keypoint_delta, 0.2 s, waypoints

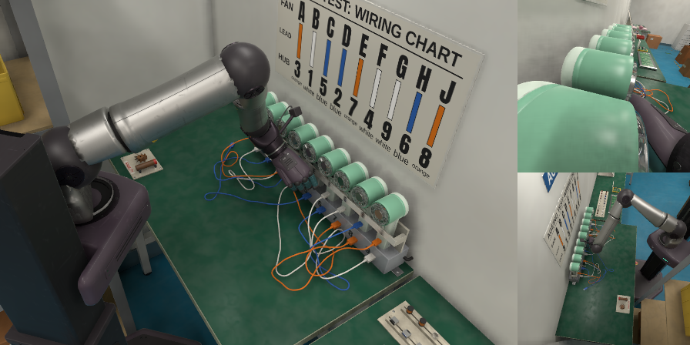R 154 830 909, 44 87 24, 48 0 -88, 0, tips 15 36 105, 19 58 107, 7 45 63, -10 43 56, -22 41 51. Base. Camera 901, 1 66 75, 100 -1 0

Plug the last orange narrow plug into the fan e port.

R505499502502499497497499505t504514492i503484490m500500500r500499500l500500500 B500500500
